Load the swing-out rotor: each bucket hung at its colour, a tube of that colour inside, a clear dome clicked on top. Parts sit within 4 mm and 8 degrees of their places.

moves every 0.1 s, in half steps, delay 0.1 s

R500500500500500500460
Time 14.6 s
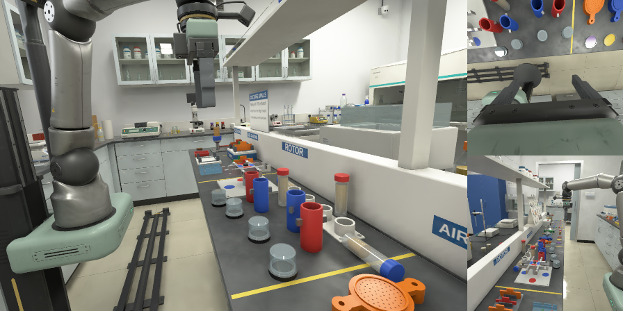C512 R486498359500600500524500403110e405441400

R509506502500504500460
R521518507500510500460
R541536510500518500486
R560552516500528500500
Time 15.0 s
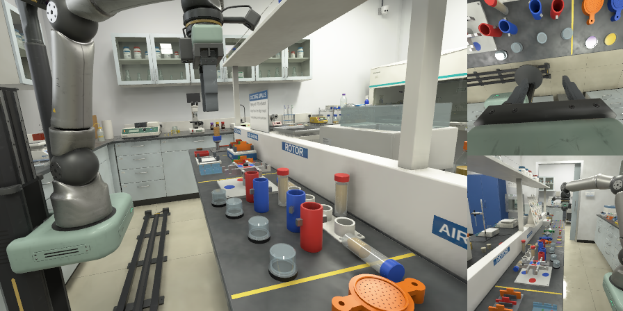C512 R489501360500600500518500402066e407441400

R572562520500534500500
R573566521500534500500
R572564520500534500500
R572566520500534500500
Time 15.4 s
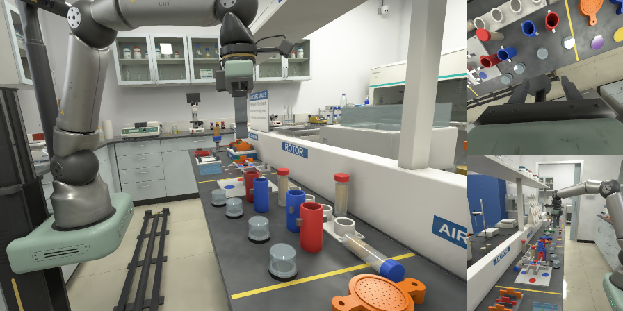C512 R505514364499600500493500400066e420446397

R573566519500534497500
R570564519500536497500
R570566519500536500500
R570568519500534500500
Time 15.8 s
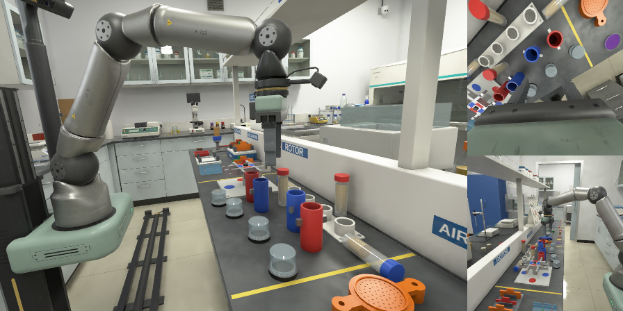C512 R521529369500600500466500406066e434454397

R557560516498528499500
R535542511498520499500
R519522505501510498500
R507508501501504498500
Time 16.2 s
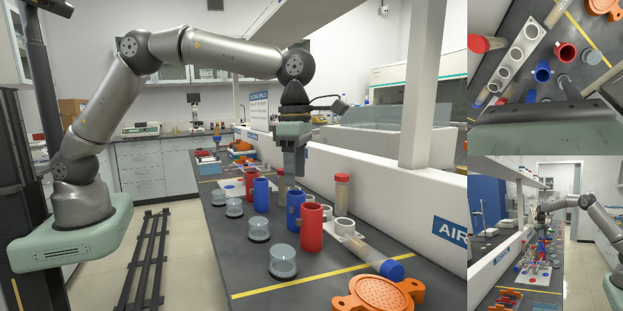C512 R532541372499600500449499414066e447463397

hold
hold
R500502500
R499516504
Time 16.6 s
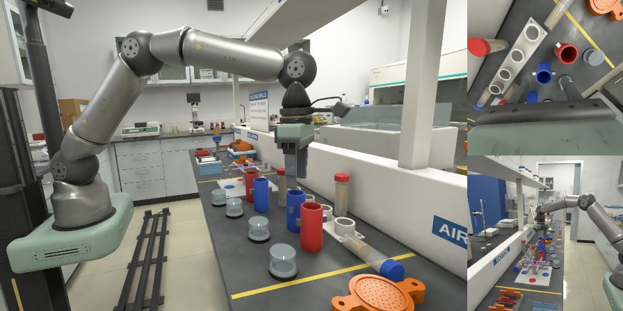C512 R532541372500600500448500415066e447464397

R498532509
R499538507
R500536503
R502528501
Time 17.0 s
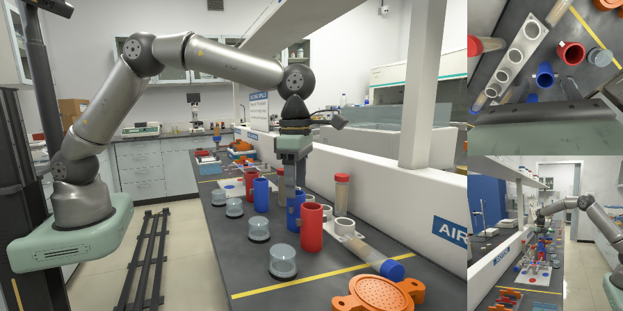C512 R532548373500600500448500415066e448464398

R500520500
R500510500
hold
hold
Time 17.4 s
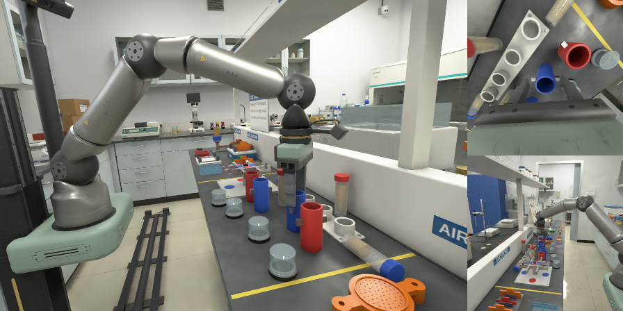C512 R532551373500600500448500415066e449465398

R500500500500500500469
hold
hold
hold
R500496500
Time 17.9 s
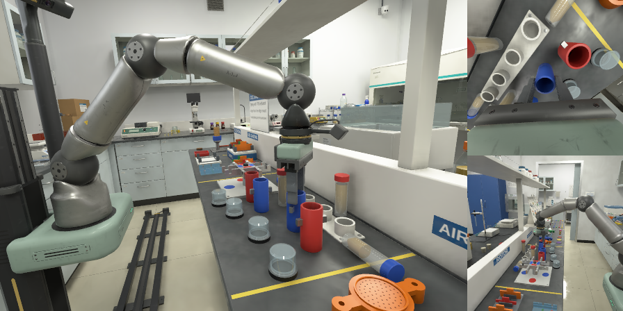C512 R532551373500600500448500415041e449465398

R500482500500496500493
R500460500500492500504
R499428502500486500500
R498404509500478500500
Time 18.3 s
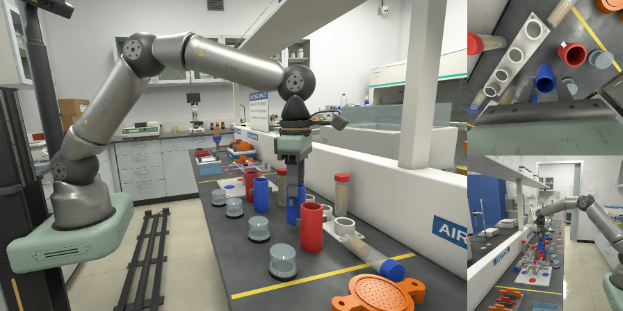C512 R532545373500600500452500412041e448464398

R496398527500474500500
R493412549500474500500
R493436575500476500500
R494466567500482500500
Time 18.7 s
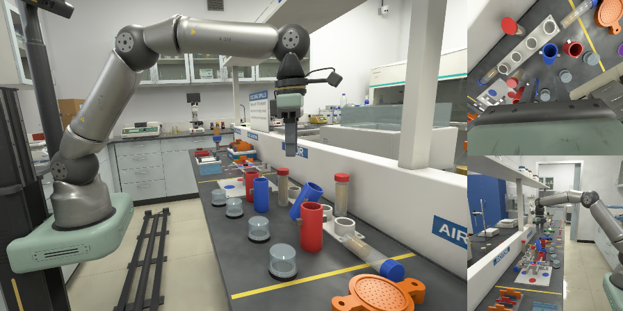C512 R531523384500600500472500404035e442458401

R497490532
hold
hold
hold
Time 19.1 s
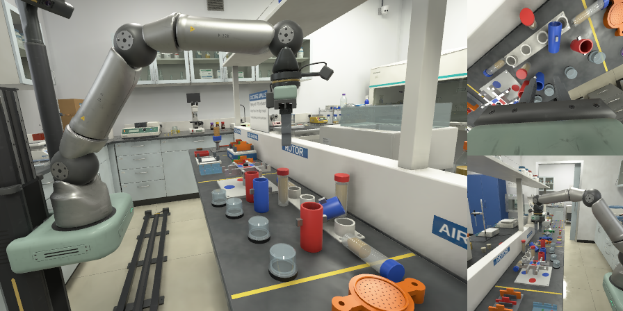C512 R530522388500600500475500403035e441457403

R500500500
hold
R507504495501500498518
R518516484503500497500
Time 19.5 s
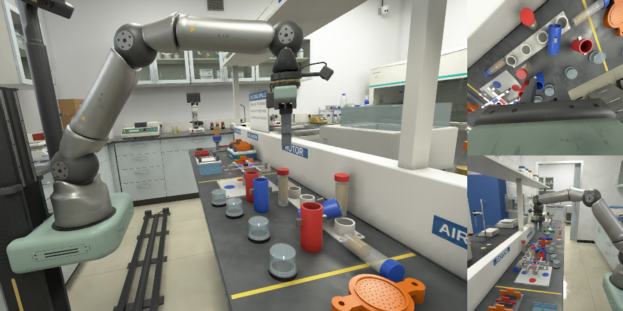C512 R530522388500600500475500403035e441458403

R535532470507500495500
R555548455510498490500
R567560444513498487500
R568566442513498487500
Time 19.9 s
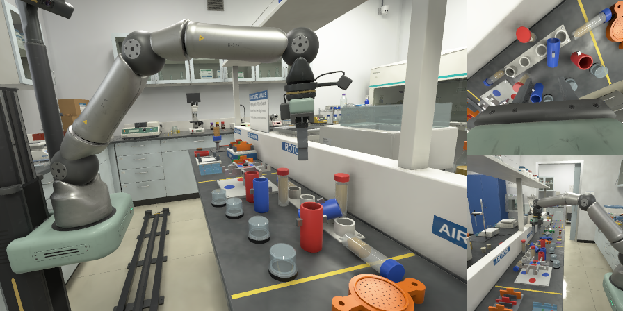C512 R540530380506600506476508403053e447463398

R562562450512500489500
R548552464510500490500
R529536477506500492500
R512516489
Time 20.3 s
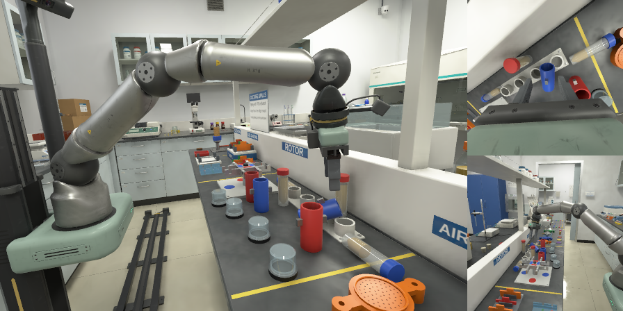C512 R552543370513598515477518404053e457477388

hold
hold
hold
R502536507
R505570512
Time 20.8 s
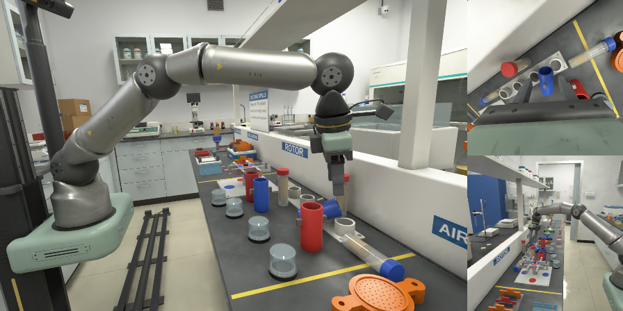C512 R553544369514598515477518404053e458479387

R507562511
R503534505
R500516503
hold
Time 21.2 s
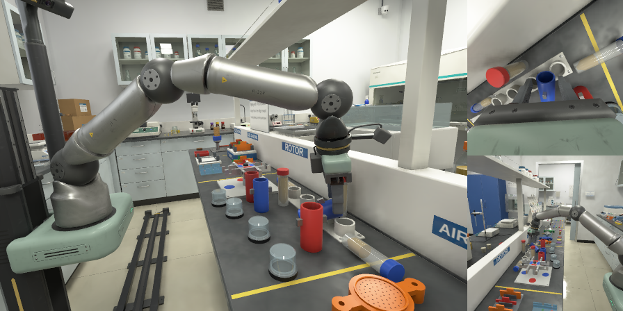C512 R554556371514598515477518404053e460482387

hold
hold
R501506498495504503500
R504512498491508508500
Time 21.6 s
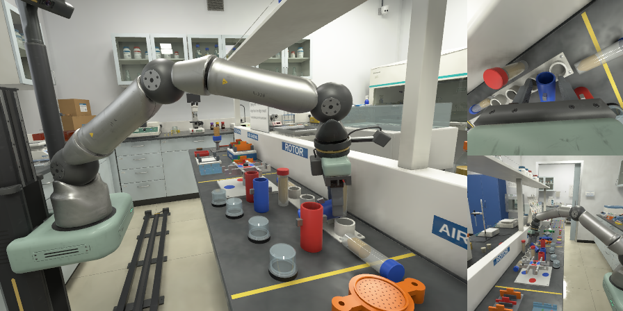C512 R554556371514598515477518404053e460482387

R504510501
hold
R498500499
hold
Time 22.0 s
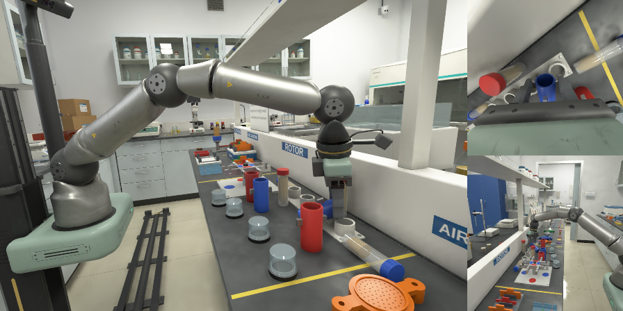C512 R554558371511599511473513405053e462484389

R500500500499500502476
hold
R500500500500500500500
hold
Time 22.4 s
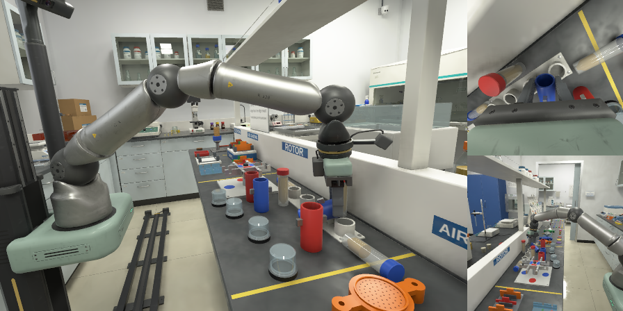C512 R554558371510599510473513404041e462484389

R500496500
R500476500
R499448502498502499500
R495422506494506495500
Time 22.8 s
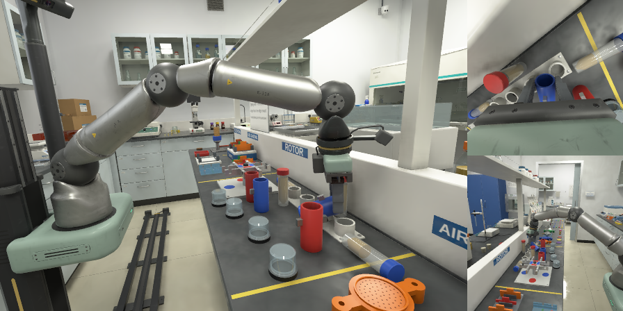C512 R554554371511599510473513405041e462483389

R491404511488512490500
R479402522481518485500
R469412537478522482500
R456428550477524481500
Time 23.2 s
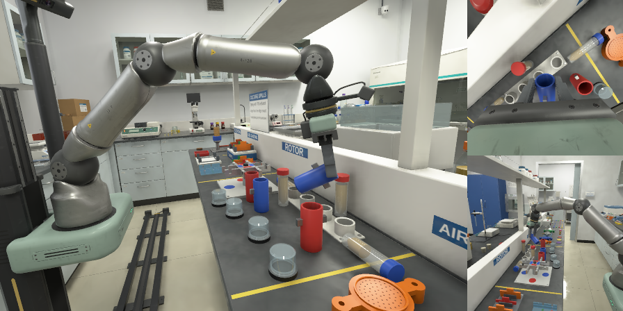C512 R551535375521598498464505407041e454470396

R449444559477524481500
R442462567478522482500
R439474571478522482500
R437482573477524481500
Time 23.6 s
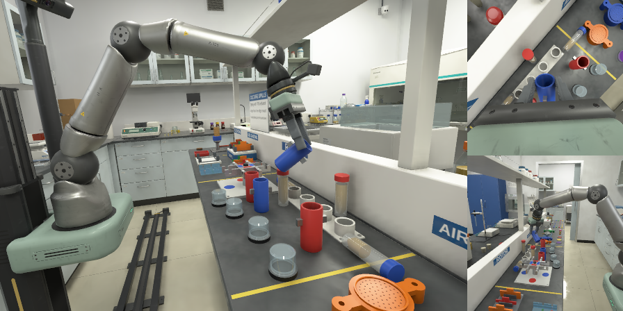C512 R539524389533591476448497415041e434453412

R439484574477524481500
R439484574477524481500
R436484574478524479500
R436486574480524481500
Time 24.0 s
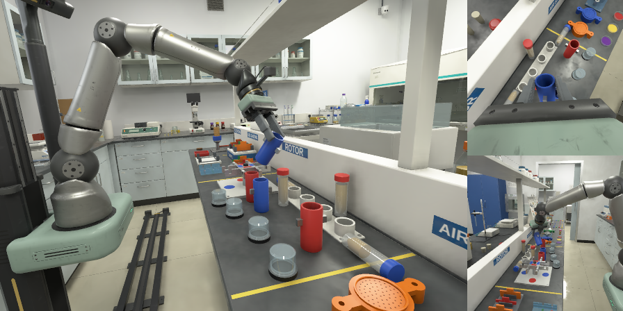C512 R523520407541577452431492428041e414444427

R437486573478524482500
R439486574477526481500
R438486576477526481500
R436494574477524481500
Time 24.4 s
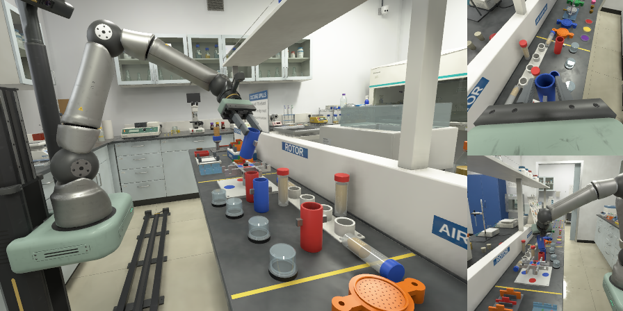C512 R511517422541563435419492441041e409444432

R436504574477524481500
R439520574475524480500
R444534568477524481500
R456540550481520485500
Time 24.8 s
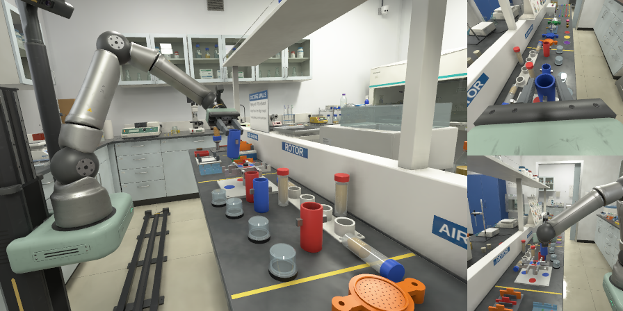C512 R497519438537544418410497457041e407447444

R473536530488514490500
R487522513494508495500
hold
hold
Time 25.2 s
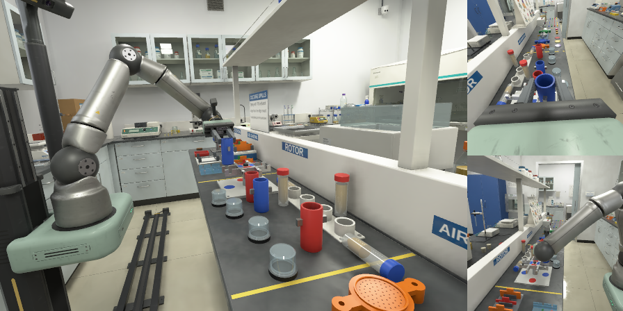C512 R492526444532534412406500466041e410454456

hold
R500506503497500497508
R501514506495498496500
R501520506
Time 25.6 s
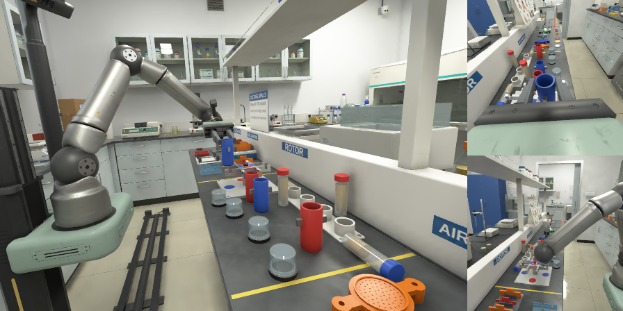C512 R492527444532533411406501466041e410454457

R500524500
R500534500
R500542500
R500548500
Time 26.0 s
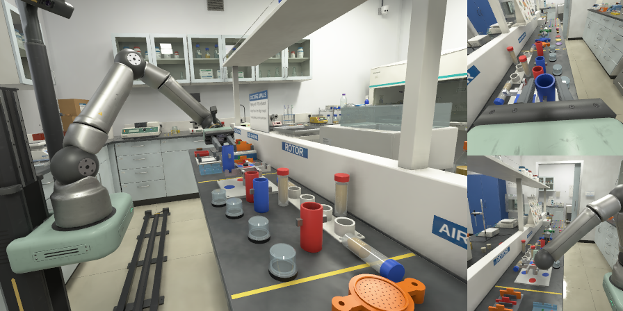C512 R492533444533532411406501465041e412457460

R500550500
R500540500
R500526500
R500516500
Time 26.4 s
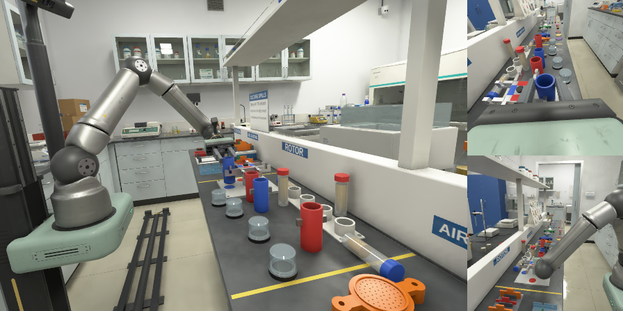C512 R492543444533532411406501466042e414461465

R502514501
hold
hold
hold
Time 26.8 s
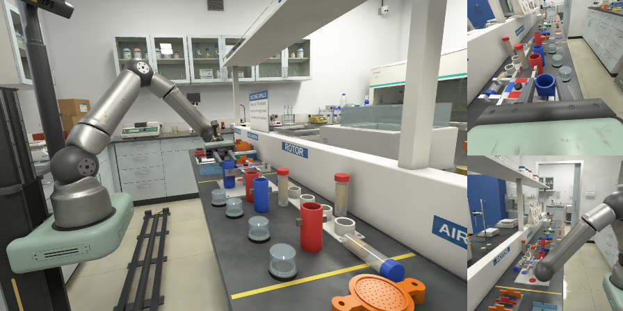C512 R492545444533532411406501465042e415463466

R500500500501500498524
hold
hold
hold
R505490494
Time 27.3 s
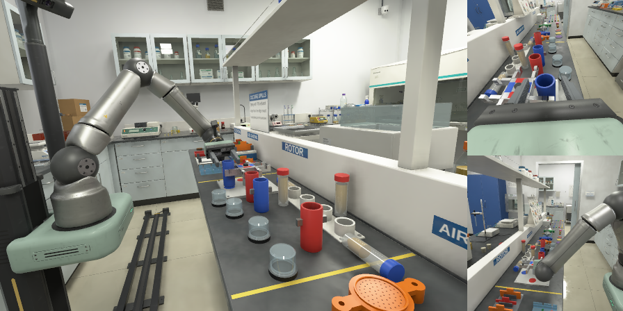C512 R492545444533533411406501465066e415463466

R514472480
R519466471507498504500
R521476471520496511500
R520488473528494516500
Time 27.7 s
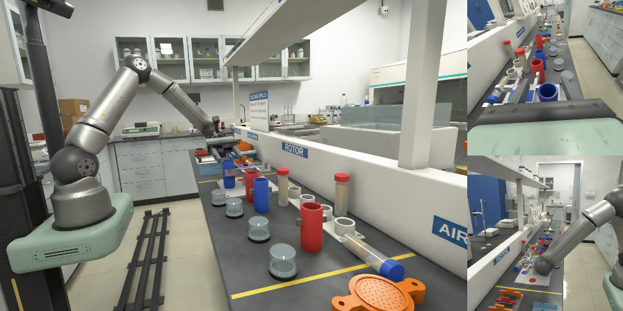C512 R495540441533535412406501465066e415459462

R519494474533494517500
R516496474534494518500
R518498476534494518500
R518500476533494517500
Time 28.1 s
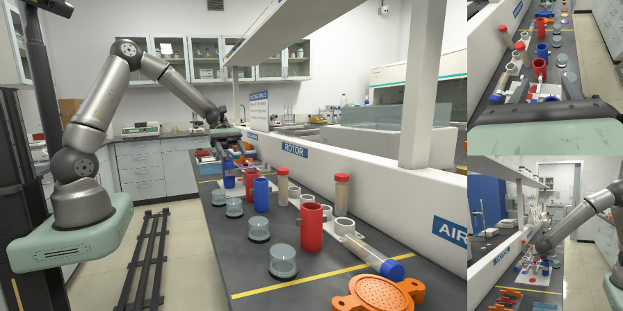C512 R499539435531559425408498461066e414451448

R518500476534494515500
R518500476534494515500
R518502476534494518500
R516504477534492518500
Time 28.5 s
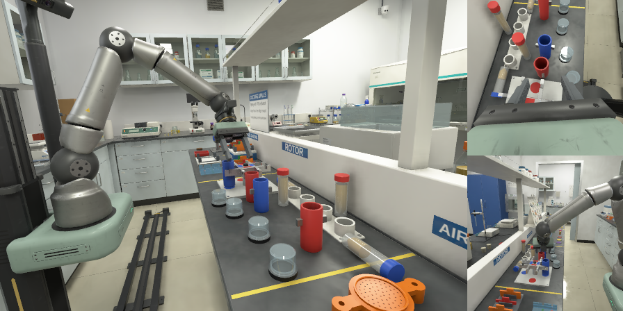C512 R503539429525579445410497456066e414446436

R518502476533492517500
R516504477533494517500
R516506477534494518500
R516508477534494518500
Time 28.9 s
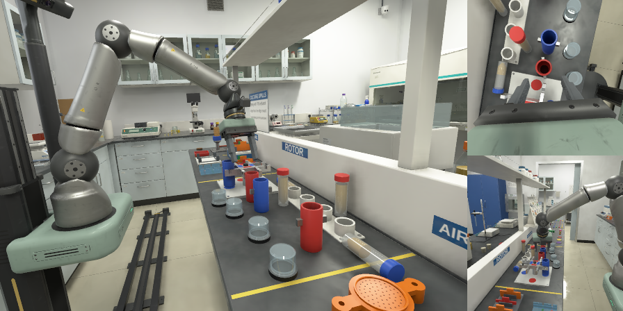C512 R507539424515594468413498451066e417446428

R516510477533494517500
R515512481530494514500
R509512486524494512500
R504510493515496507500
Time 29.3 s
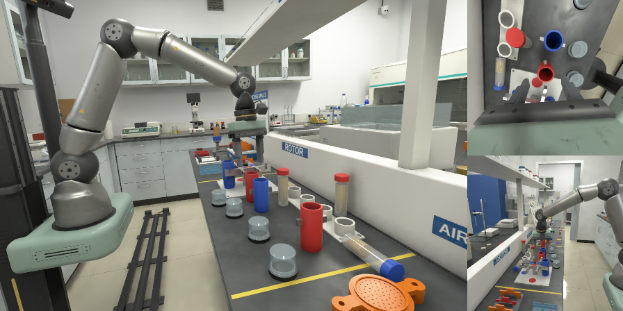C512 R510541419504600493416500446066e424448421

hold
R500500500502500501500
hold
hold
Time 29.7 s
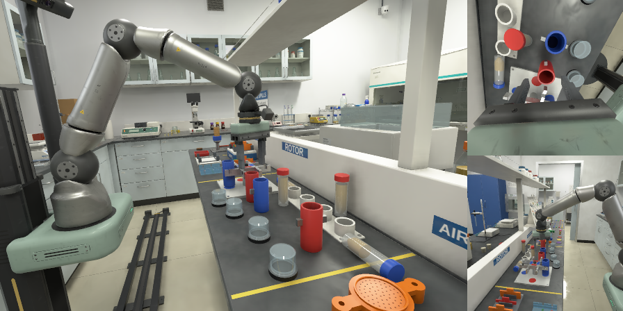C512 R511542418500600500417501445066e427449419

R497524500
R497546500
R498544499
R500528497
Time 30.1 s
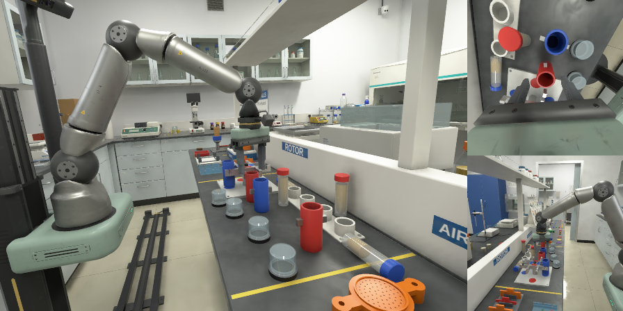C512 R510548418500600500417500445066e429450419

R500514500
hold
R500500500
hold
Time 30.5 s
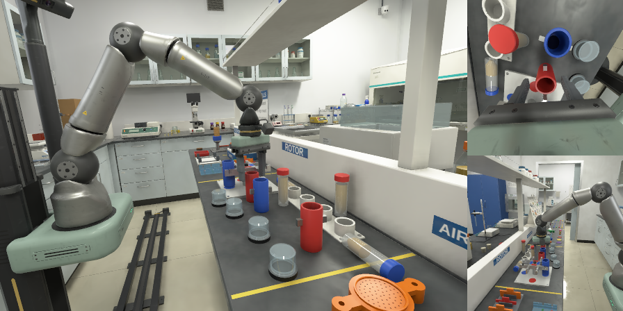C512 R510552418500600500417500445066e430451420

R500500500500500500469
hold
hold
hold
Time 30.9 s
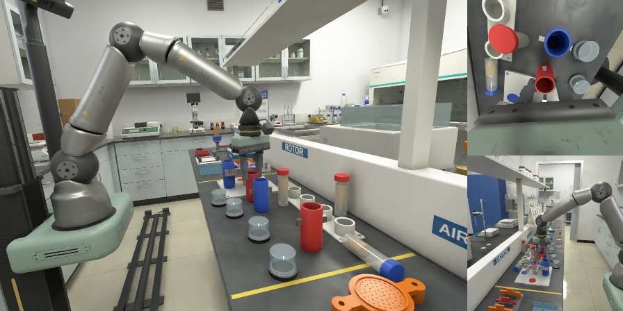C512 R510552418500600500417500445041e430451420

R500498500
R500484500500496500500
R500466500500488500504
R500448500500476500500
R500434500500468500500
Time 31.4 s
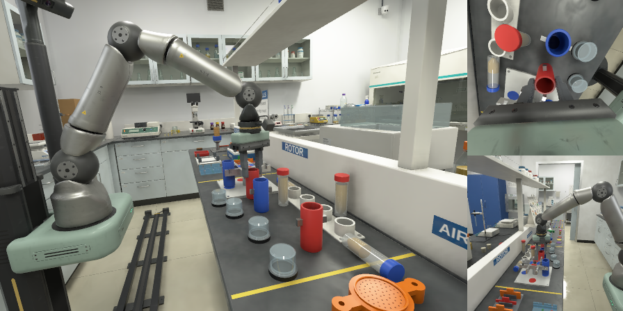C512 R510548418500600500419500441041e429450419

R498426506500464500500
R497426513500462500500
R497432523500462500500
R495440537500464500500
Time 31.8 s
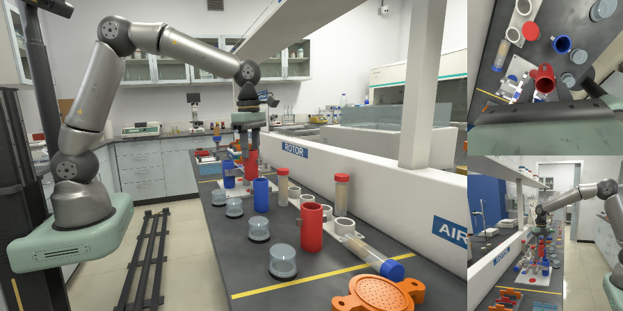C512 R510533419500600500438500422041e423447417

R494454552500464500500
R492466560500462500500
R491478568500462500500
R490488572500464500500
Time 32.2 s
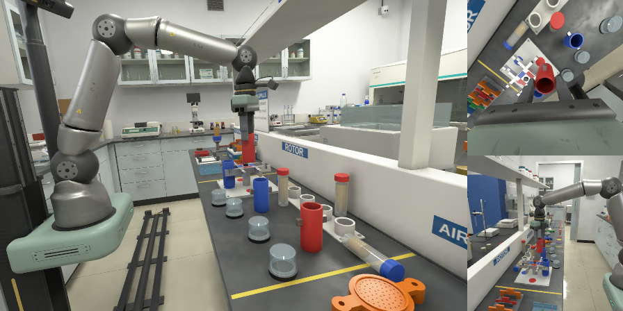C512 R509522430500600500463500407041e420446419

R490498572500464500500
R490502572500462500500
R490506572500462500500
R491512570500464500500
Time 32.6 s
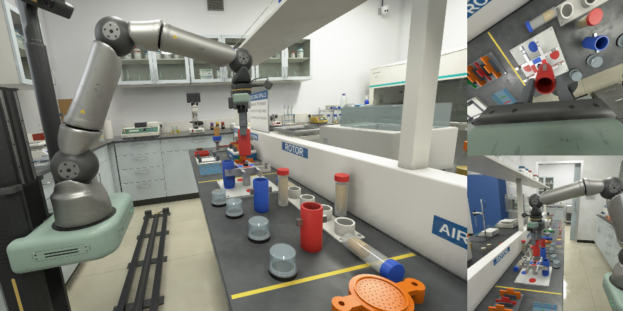C512 R506521446500600500491500400041e420446422

R492520569500464500500
R492526563500464500500
R494526545500472500500
R495522525500482500500
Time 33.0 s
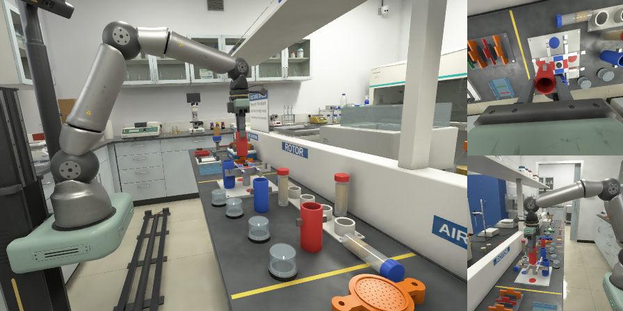C512 R504525461500600500520500402041e423448426

R498512509
hold
hold
hold
hold
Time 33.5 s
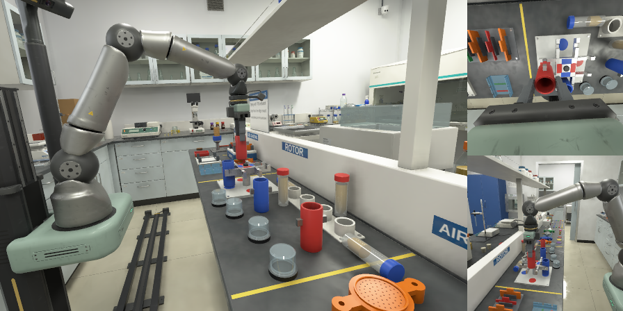C512 R504528465500600500527500404041e424448427

R500512500502498501507
R498526499
R498540499
R500550500501500498500
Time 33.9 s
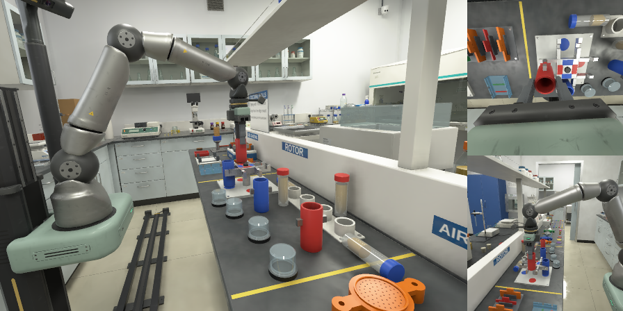C512 R504532465500600501528501404042e425449427

R501554498
R501552498
R500540500
R499526502
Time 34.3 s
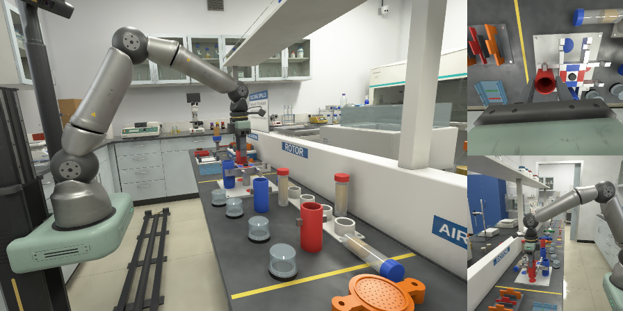C512 R504544464500600501528501404042e428450428

R500516500
R500510500
R500506500
R500502500
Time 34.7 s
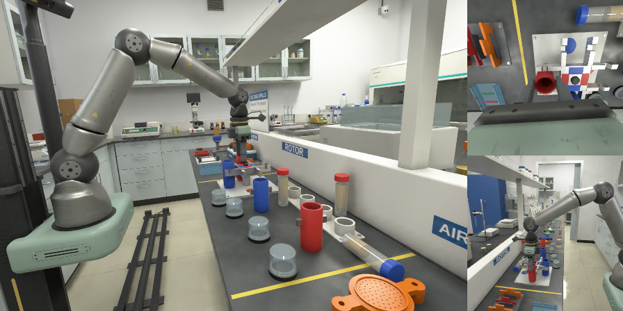C512 R504548465500600501528501404042e429451429

hold
hold
R500500500
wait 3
R500500500500500500524
hold
hold
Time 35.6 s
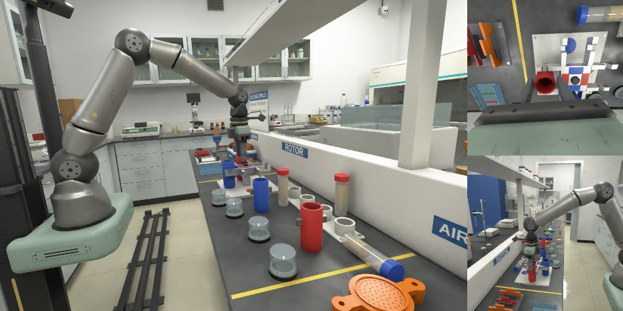C512 R504548465500600501528501404062e429451429

hold
R500494500
R500480497
R503460487502504501500
